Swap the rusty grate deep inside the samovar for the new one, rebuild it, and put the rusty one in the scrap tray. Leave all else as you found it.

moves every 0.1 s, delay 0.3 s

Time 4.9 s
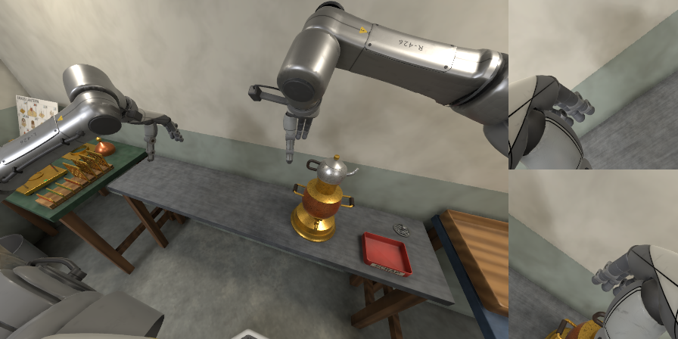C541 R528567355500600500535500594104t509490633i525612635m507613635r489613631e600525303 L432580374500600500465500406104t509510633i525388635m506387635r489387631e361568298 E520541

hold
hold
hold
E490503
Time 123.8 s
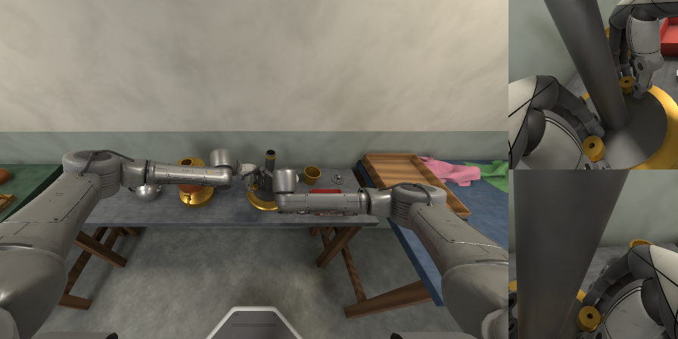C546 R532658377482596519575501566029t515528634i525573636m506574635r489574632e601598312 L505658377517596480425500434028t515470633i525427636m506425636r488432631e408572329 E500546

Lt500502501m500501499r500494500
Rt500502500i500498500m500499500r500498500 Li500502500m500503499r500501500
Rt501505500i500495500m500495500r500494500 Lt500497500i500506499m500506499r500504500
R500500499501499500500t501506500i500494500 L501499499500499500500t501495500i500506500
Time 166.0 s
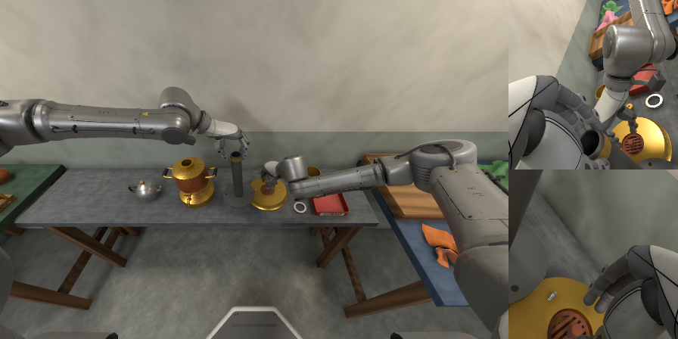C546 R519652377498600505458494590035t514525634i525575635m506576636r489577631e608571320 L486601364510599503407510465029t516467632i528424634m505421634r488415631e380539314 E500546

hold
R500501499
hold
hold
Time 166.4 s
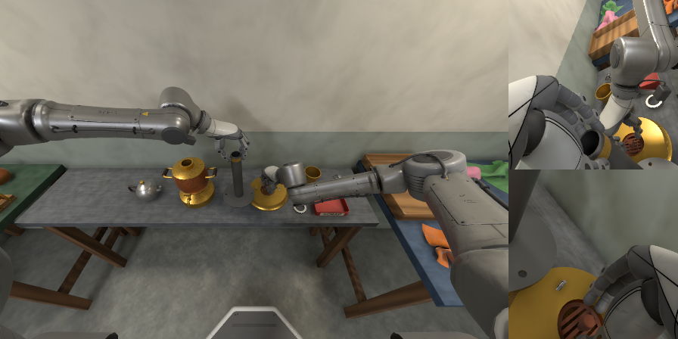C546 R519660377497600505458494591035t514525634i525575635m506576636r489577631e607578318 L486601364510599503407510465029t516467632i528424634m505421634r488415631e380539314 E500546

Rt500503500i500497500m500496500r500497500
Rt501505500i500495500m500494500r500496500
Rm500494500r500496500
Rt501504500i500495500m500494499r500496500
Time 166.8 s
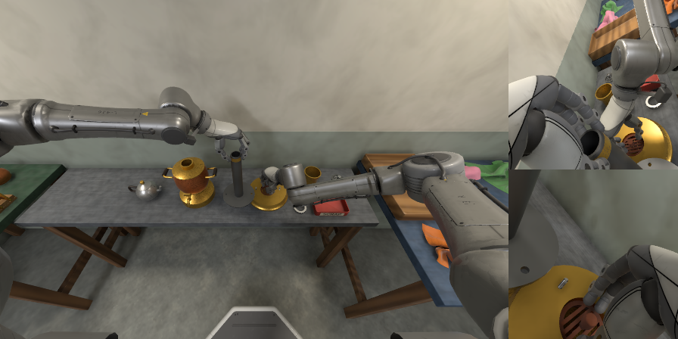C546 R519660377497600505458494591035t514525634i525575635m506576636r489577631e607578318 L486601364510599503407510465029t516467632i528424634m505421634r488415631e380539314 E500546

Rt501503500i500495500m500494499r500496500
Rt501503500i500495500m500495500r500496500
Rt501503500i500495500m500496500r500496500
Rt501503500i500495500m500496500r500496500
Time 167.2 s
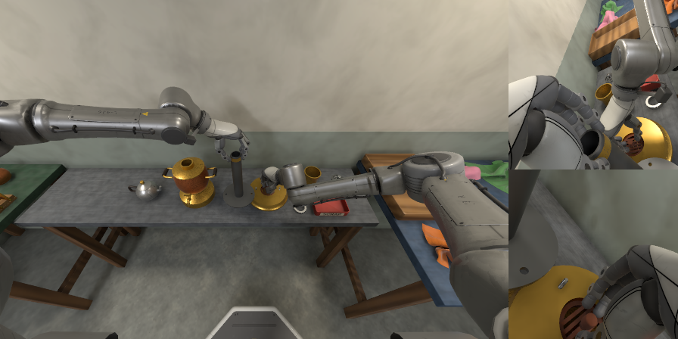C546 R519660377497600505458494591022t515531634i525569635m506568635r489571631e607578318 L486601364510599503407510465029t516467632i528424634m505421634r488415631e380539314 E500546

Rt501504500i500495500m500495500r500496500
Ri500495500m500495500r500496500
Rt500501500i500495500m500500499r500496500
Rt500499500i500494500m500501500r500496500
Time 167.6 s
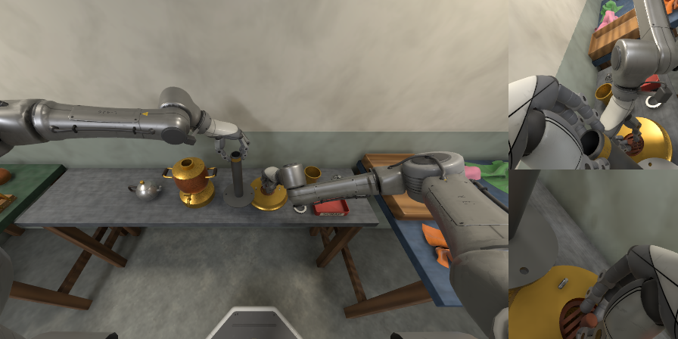C546 R519660377497600505458494591014t516534634i525564636m506563635r489567631e607578318 L486601364510599503407510465029t516467632i528424634m505421634r488415631e380539314 E500546

Rt500504499i500498499m500498499r500494500
Rt501510497i499496497m500495499r500492500
Rt501510498i499498498m500496499
Rt501510498i499496499
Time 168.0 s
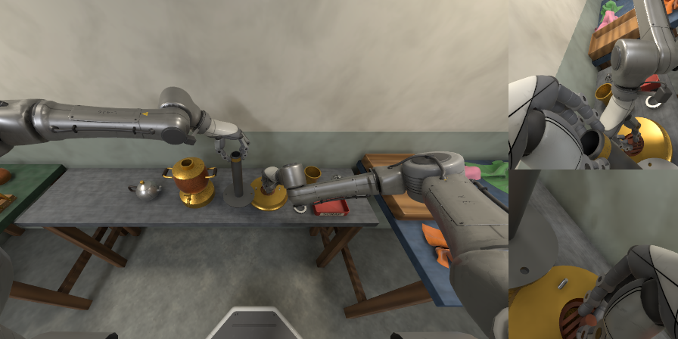C546 R519660377497600505458494591011t516534634i525559636m506562635r489561631e607578318 L486601364510599503407510465029t516467632i528424634m505421634r488415631e380539314 E500546

R500494499t501510498i499496499m500496499
R500486499t501509497i499495498
R505474498t501509497m500495498
R513463496t501509497e513470501
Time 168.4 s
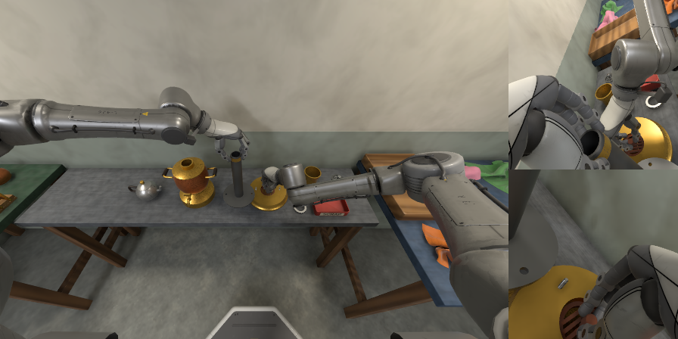C546 R519660377497600505458494591008t516537634i525559636m507561636r489554631e607578318 L486601364510599503407510465029t516467632i528424634m505421634r488415631e380539314 E500546

R527465493t501510497i499494498m500494497e524469493
R543479490t501512496e534477482
R554495487t501513496i498493498m499494497e540485473
R559503486t501513496
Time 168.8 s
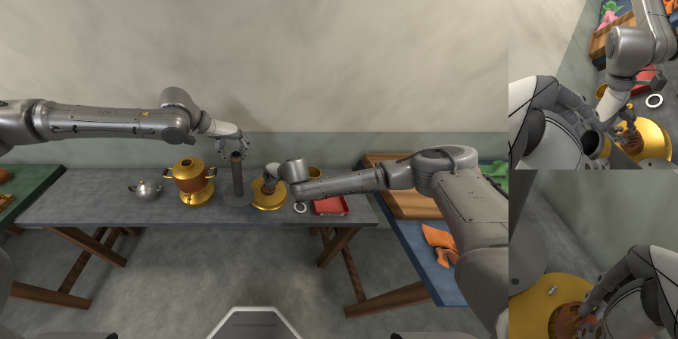C546 R522649376497600506458494591008t516537634i525559635m507561636r489554631e614568317 L486601364510599503407510465029t516467632i528424634m505421634r488415631e380539314 E500546

R559506486t501513496i498493497
R558506486t501513496
R557506485t501513496e530491466
R557505486t501513496e527487467
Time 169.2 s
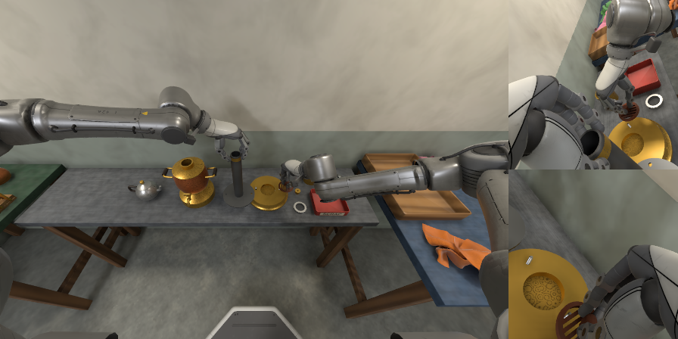C546 R543647371497600506458494591007t516537634i525559636m506561636r489554631e630563304 L486600364510599503407510465029t516467632i528424634m505421634r488415631e380539314 E500546

R556506487t501513496e523487469
R554506487t501513496m500494497
R545504488t500513496
R533502491t500513496
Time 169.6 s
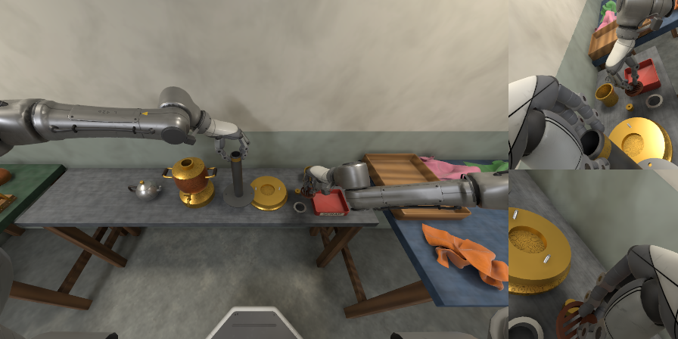C546 R567649365497600506458494591007t516537634i525559635m506561636r489554631e642559289 L486601364510599503407510465029t516467632i528424634m505421634r488415631e380539315 E500546

R518501495t500513496
R507500498t500513496
Rt500513496i499494498
R499498499500500499500t500513496
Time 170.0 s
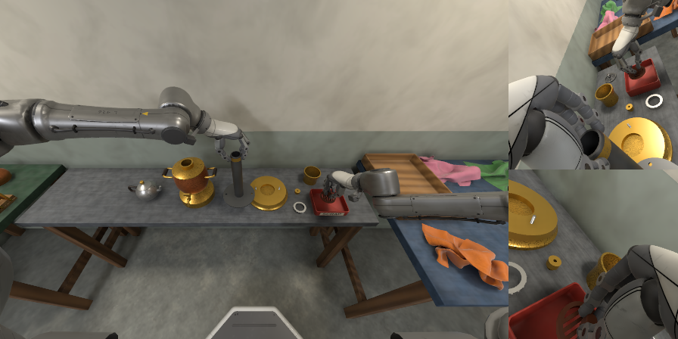C546 R584652361497600505458494591007t516537634i525559635m506561636r489554631e646556280 L486601365510599503407510465029t516467632i528424634m505421634r488415631e380539315 E500546

Rt500513496
Rt500512496
R499503499t500512496
R498510500499500499500t500512496
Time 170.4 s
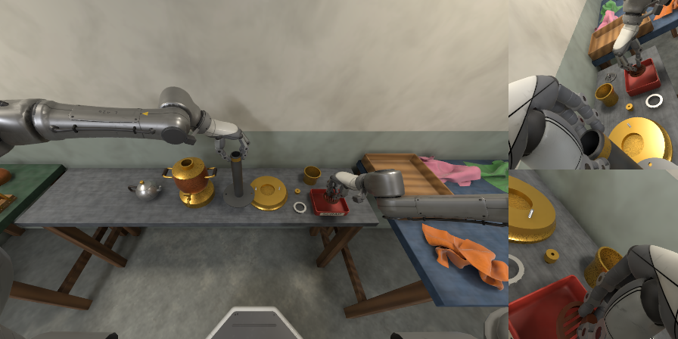C546 R585652361498600505458494591007t516537634i525559635m506561636r489554631e647556280 L486601365510599503407510465029t516467632i528424634m505421634r488415631e380539315 E500546

R498517500498500499500t500512496
R498521500497500499500t500512496
R498520499498500499500t500512496
R499515499t499512496
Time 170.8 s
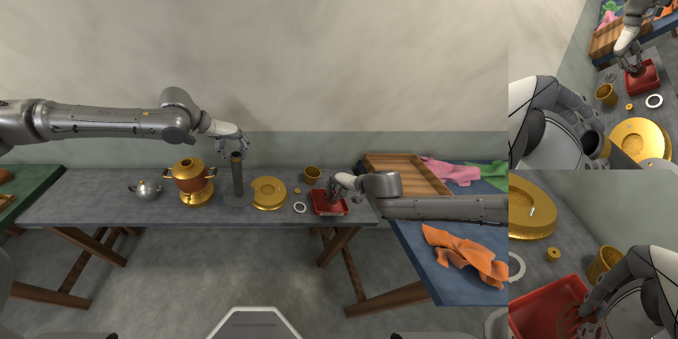C546 R584655361498600504458495591007t516537634i525559635m506561636r489554631e645558282 L486601365509599503407510465029t516467632i528424634m505421634r488415631e380539315 E500546

R499508499t499512496m500493497
Rt499512496
Rt499512496
Rt499512496
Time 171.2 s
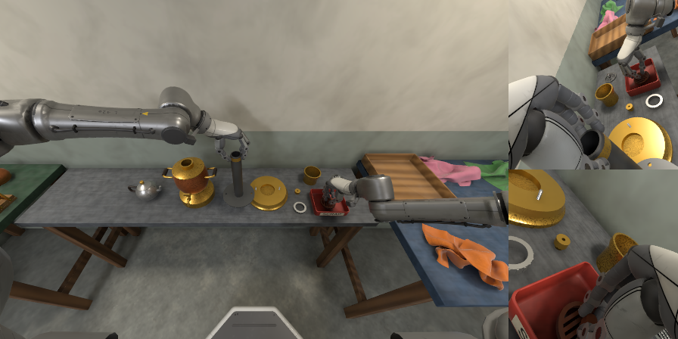C546 R584663361499600502458498591007t516537634i525559635m506561636r489554631e644563283 L486601364510599503407510465029t516467632i528424634m505421634r488415631e380539314 E500546

R500499499t499512496
Rt500506499i499497499m500497499
Rt500501500i500501500m500500501
Rt500499500m500501500r500501500
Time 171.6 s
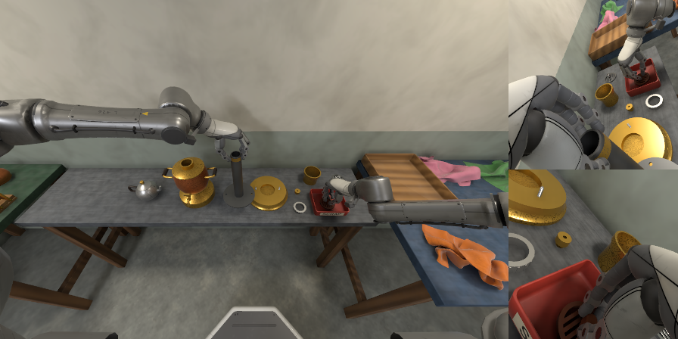C546 R584663362499600502458498591007t516537634i525559635m506561636r489554631e644564283 L486601365510599503407510465029t516467632i528424634m505421634r488415631e380539315 E500546

Ri500501500
Rt500500499i500501500m500501499r500502500
Rt500499500i500501500m500501500r500502500
Rt499495500i500505500m500506500r500506500
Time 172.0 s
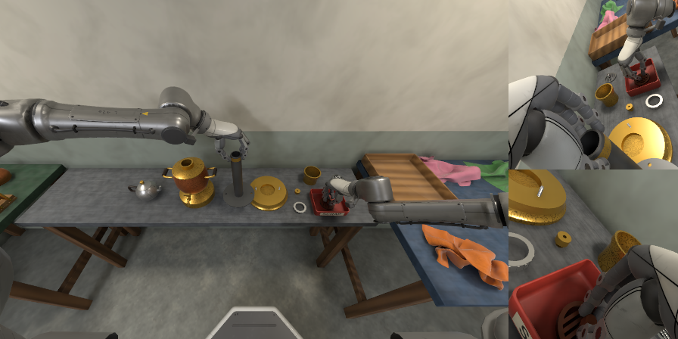C546 R584663362499600502458498591010t516535634i525560636m506562636r489554631e644564283 L486601365510599503407510465029t516467632i528424634m505421634r488415631e380539315 E500546

Rt499492500i500511500m500511500r500510500
R499495499t498490500i500514500m500512500r500515500
R499487499t499493500
R503478504500501500500t500497500r500511500
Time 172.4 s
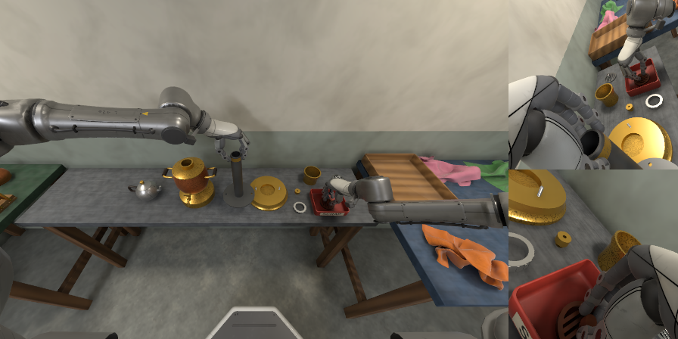C546 R584663362499600502458498591016t516532634i525563635m506566636r489559631e644564283 L486601365510599503407510465029t516467632i528424634m505421634r488415631e380539315 E500546

R509472513500504500500t500501500
R517476524501507500500t500501500
R524488536501511500500e492493515
R529498543502513500500e489501519
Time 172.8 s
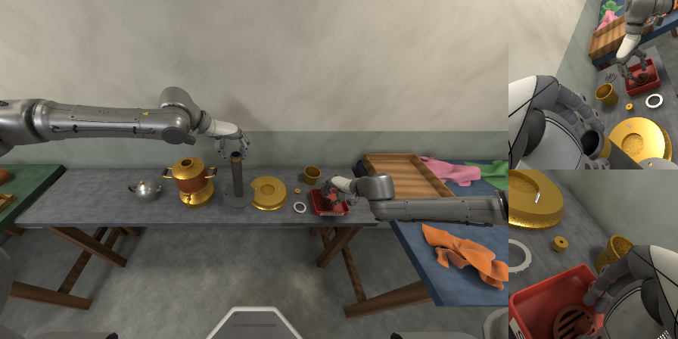C546 R585657363499600502459498591035t514524634i525576636m506576636r489574631e645557284 L486601365510599503407510465029t516467632i528424634m505421634r488415631e380539315 E500546

R530501546502513500500e487505520
R530501545502513500500
R528500542502512500500
R523501535502510499500
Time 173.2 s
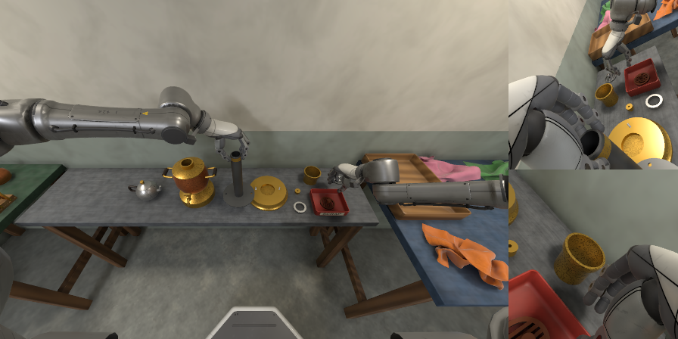C546 R596653378499600504474496596035t514525634i525576636m506576636r489576631e641555290 L486600365509599503407510465029t516467632i528424634m505421634r488415631e380539315 E500546

R517500525502507499500
R510499514502505499500
hold
R500499500
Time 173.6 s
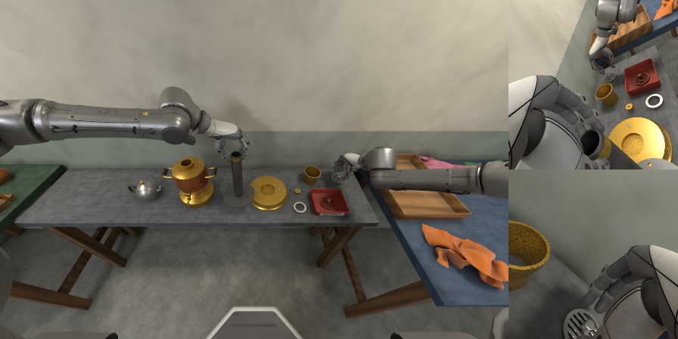C546 R606654393499600505488495599035t514525634i525576636m506576636r489576631e637558295 L486601364509599503407510465029t516467632i528424634m505421634r488415631e380539314 E500546

hold
R499499499500500500500
hold
hold
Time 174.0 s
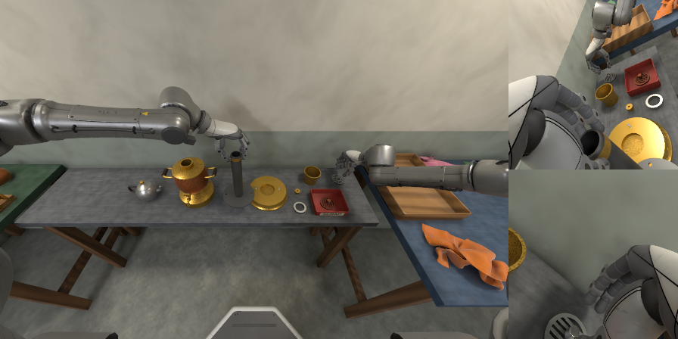C546 R609654397500600506492494599035t514525634i525576636m506576636r489576631e636559297 L486601364510599503407510465029t516467632i528424634m505421634r488415631e380539314 E500546

R500504499
R500511499
R500517499
R500519499
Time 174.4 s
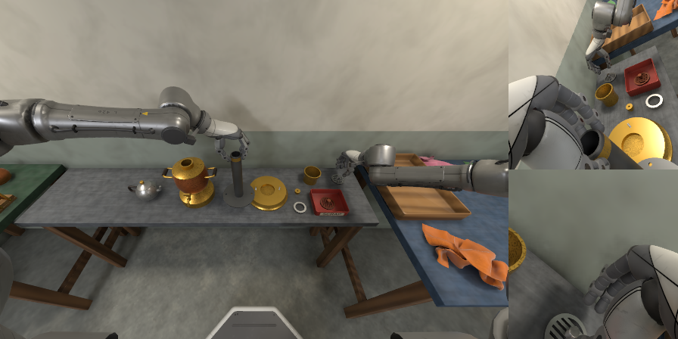C546 R609654397500600506492494599035t514525634i525576636m506576636r489576631e636560297 L486601364510599503407510465029t516467632i528424634m505421634r488415631e380539314 E500546

R499518498
R499513498
R499506498
hold
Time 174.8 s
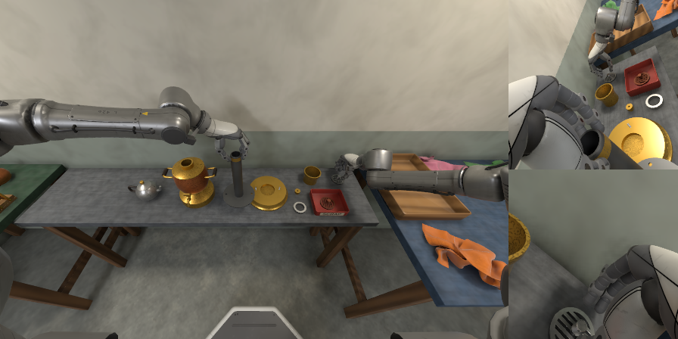C546 R609662397500600506492494599035t514525634i525576636m506576636r489576631e634566297 L486601364510599503407510465029t516467632i528424634m505421634r488415631e380539314 E500546

hold
hold
hold
hold
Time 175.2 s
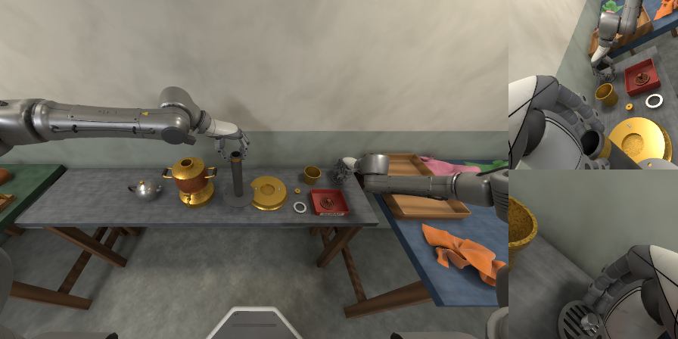C546 R609665397500600506492494599035t514525634i525576636m506576636r489576631e634568297 L486601364510599503407510465029t516467632i528424634m505421634r488415631e380539314 E500546

R499498499
hold
hold
hold
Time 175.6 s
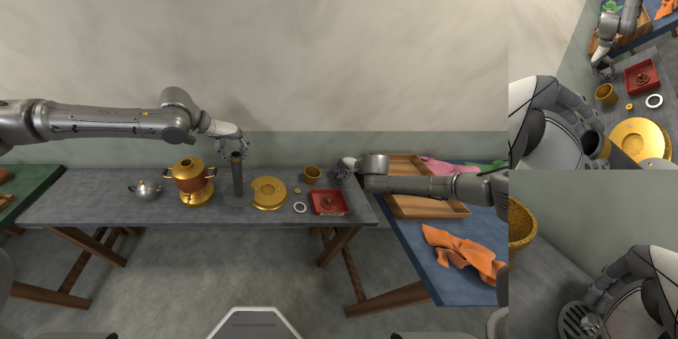C546 R609665397500600506492494599035t514525634i525576636m506576636r489576631e634568297 L486601364510599503407510465029t516467632i528424634m505421634r488415631e380539314 E500546

Rt500503500i500496500m500495499r500497500
Rt501505500i500495500m500494499r500496500
Ri500495500m500494500
Rt501504500i500494500m500495500r500496500
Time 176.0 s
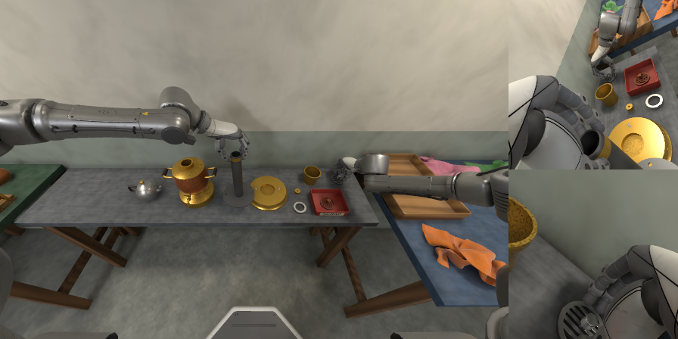C546 R609664397500600506492494599035t514525634i525576636m506576636r489576631e634568297 L486601364510599503407510465029t516467632i528424634m505421634r488415631e380539314 E500546

Rt500503500i500495500m500495500r500496500
Rt500503500i500494500m500495500r500496500
Rt501503500i500494500m500495500r500496500
Rt501504500i500494500m500495500r500496500
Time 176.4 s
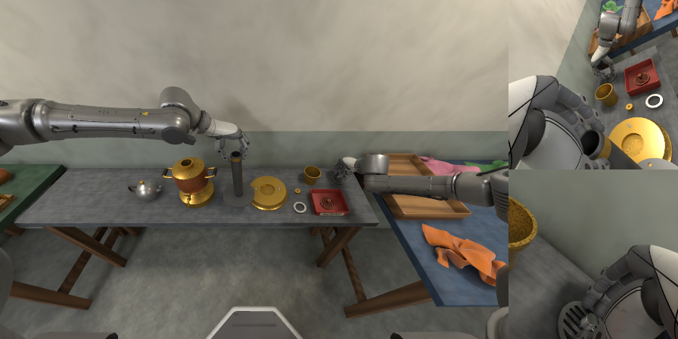C546 R609664397500600506492494599024t515530634i525570636m506569635r489572631e634568297 L486601364510599503407510465029t516467632i528424634m505421634r488415631e380539314 E500546

Ri500494500m500495500r500496500
Rt501504501i500494500m500495500r500496500
Rt500499500i500494499m500500499r500496500
Rt500505499i499497499m500499499r500494500
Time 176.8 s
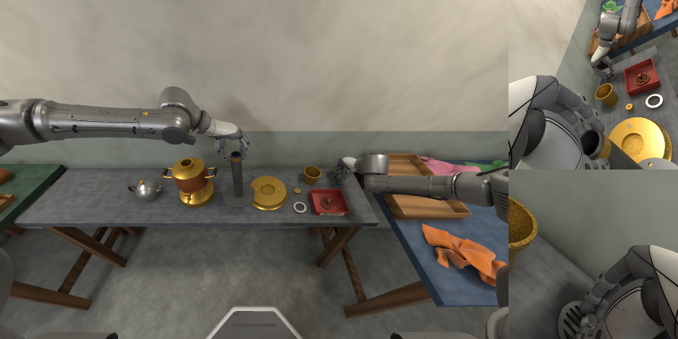C546 R609664397500600506492494599012t516534634i525562636m506562636r489566631e634568297 L486601364510599503407510465029t516467632i528424634m505421634r488415631e380539314 E500546

Rt501511496i499496497m500498498r500492500
Rt501512496i499497498m500497499
R500494499t501510497
R500485499500499500500t501509498i499494499m500495499r500497500
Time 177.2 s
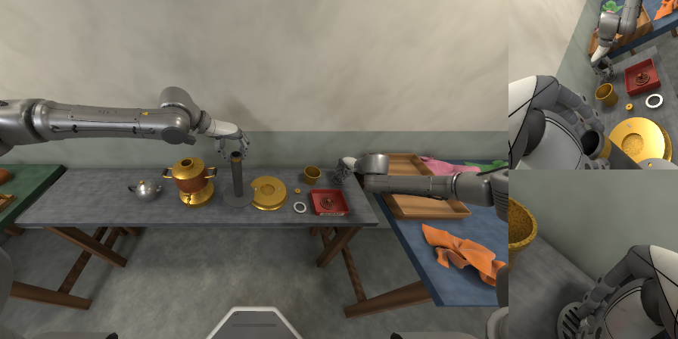C546 R609664397500600506492494599009t516534635i525558636m506561635r489560631e634568297 L486601364510599503407510465029t516467632i528424634m505421634r488415631e380539314 E500546

R498473498t500508498i499494498
R493460497500498500500t501509498i498493498m500495498e502464505
R485453495500497500500t501511497
R472454492500495500500t501513496
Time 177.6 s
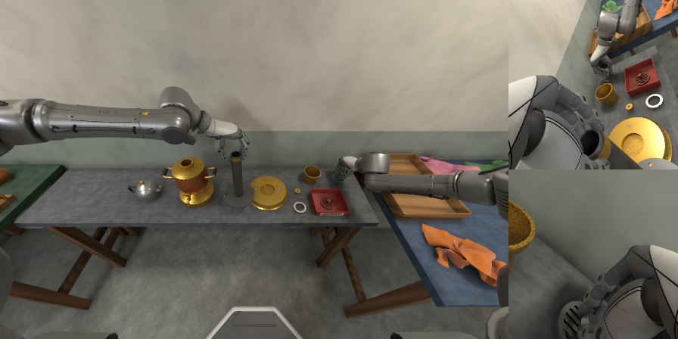C546 R609661397500600506491494599008t516537634i525559636m506561636r489554631e635564297 L486601364509599503407510465029t516467632i528424634m505421634r488415631e380539314 E500546

R459466489499494500500t501514496i499493497m500495498
R449480487499494500500t501514496i499492497
R444493486499494500500t501513496
R443499486500494500500t501513496m500494497
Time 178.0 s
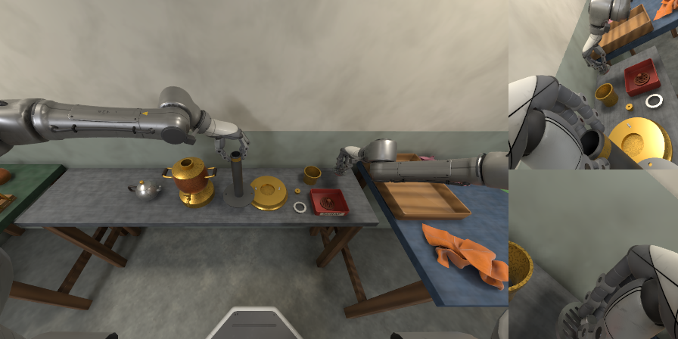C546 R601644395500600507486493599007t516537634i525559636m506561636r489553631e637550297 L486600364510599503407510465029t516467632i528424634m505421634r488415631e380539314 E500546

R443502485500494500500t501513496e486509516
R443502485500494501500t501513496e483509519
R443502485500494501500t501513495e481510520
R444501485500494501500t501513495e479510521
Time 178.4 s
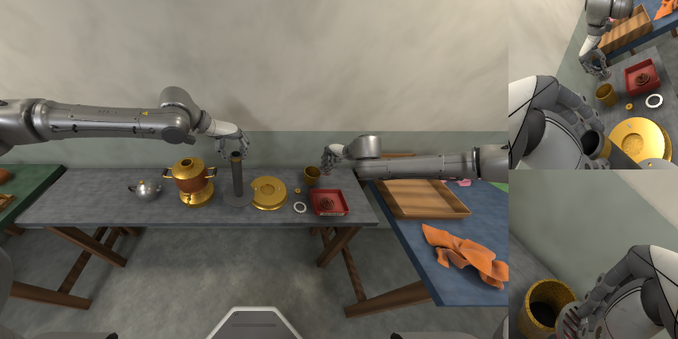C546 R579641391499600506478494597007t516537634i525558636m507561636r489553631e633552301 L486600364510599503407510465029t516467632i528424634m505421634r488415631e380539314 E500546

R444502485500494500500t501513496
R444502486500494500500t501513496i498493497
R443502486500494500500t501513496
R444502485500494500500t501514496
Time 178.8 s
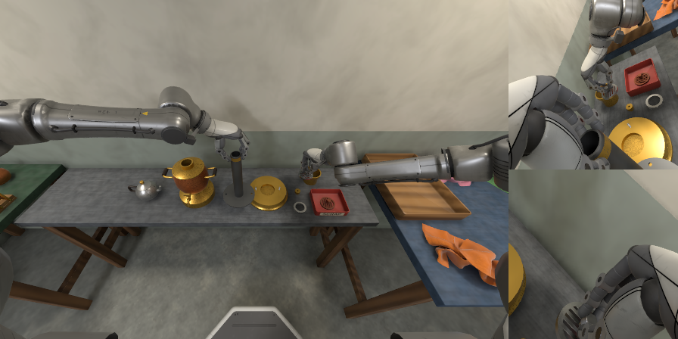C546 R556643385498600506470494595007t516537634i525558636m507561636r489553631e626555309 L486600364510599503407510465029t516467632i528424634m505421634r488415631e380539314 E500546

R446503485500495500500t501514496e467512522
R449505486500495501500t501513496e467512520
R460509489500496501500t501513496
R477514493t501513496
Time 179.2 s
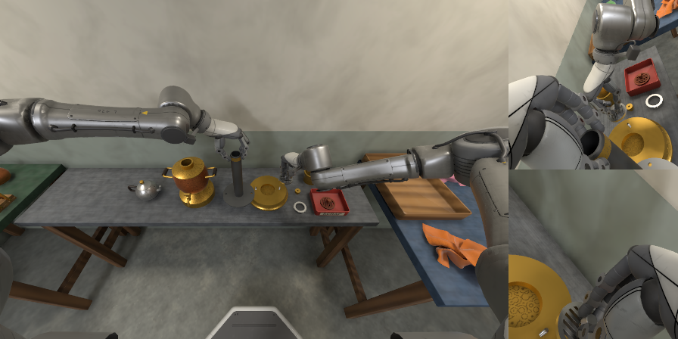C546 R533644380498600505462494592007t516537634i525558635m507561636r489553631e615561317 L486600364510599503407510465029t516467632i528424634m505421634r488415631e380539314 E500546

R492512497500499500500t501513496
R499506498t501513496
Rt501513496
Rt501513496
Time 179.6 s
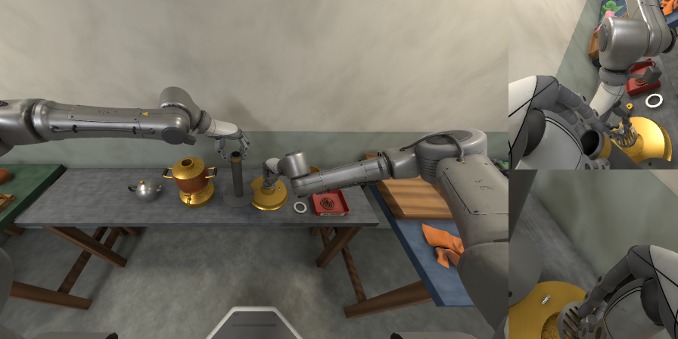C546 R519649377498600505458494591007t516537634i525558635m507561636r489553631e608567321 L486601364510599503407510465029t516467632i528424634m505421634r488415631e381539314 E500546

Rt501513496
Rt501513496
Rt501513496
R501499499t501513496
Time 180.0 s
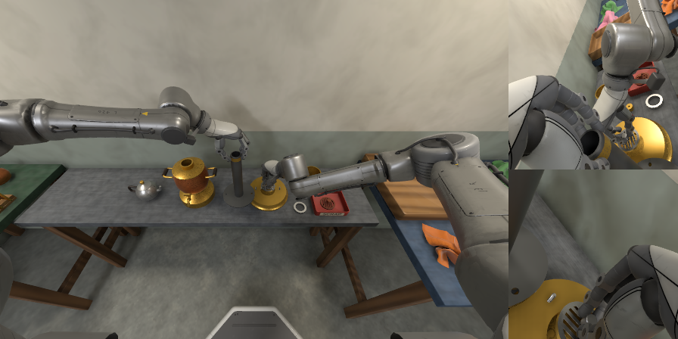C546 R518650377497600505458494591007t516537634i525558635m507561636r489553631e607567321 L486601364510599503407510465029t516467632i528424634m505421634r488415631e380539314 E500546

Rt501513496
R501499499t501513496
Rt501513496
Rt501513496
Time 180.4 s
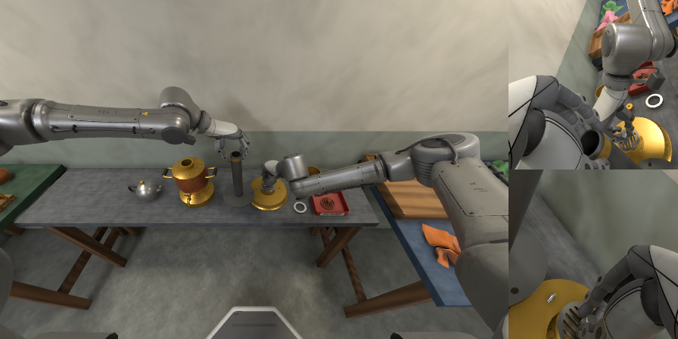C546 R518650377497600505458494591007t516537634i525558635m507561636r489553631e608567321 L486601364510599503407510465029t516467632i528424634m505421634r488415631e380539314 E500546

R500499499501500500500t501513496
R500504499502500499500t501513496
R500509499504500499500t501513496
R500512498t501513496
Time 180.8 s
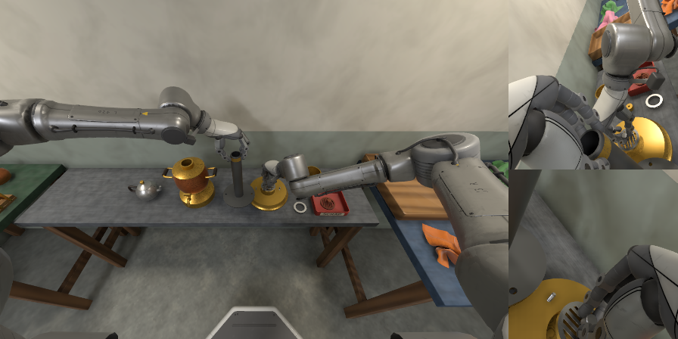C546 R519651377497600505458494591007t516537634i525558635m507561636r489553631e608567321 L486601364510599503407510465029t516467632i528424634m505421634r488415631e380539314 E500546

R500511498503500500500t501513496
R500510499t501514496
R500509499t501514496
R500508499t501514496i499494498e496505501
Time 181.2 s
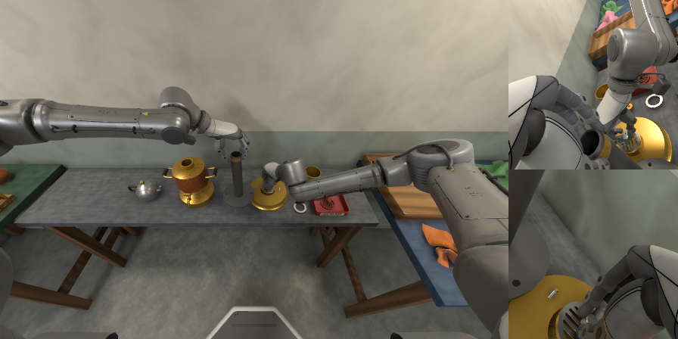C546 R519655377499600509458491590007t516537634i525558635m507561636r489553631e607573320 L486601364510599503407510465029t516467632i528424634m505421634r488415631e380539314 E500546

R500507499t501513496
R500504499t501513495
Rt501513496i498493497
Rt501513496
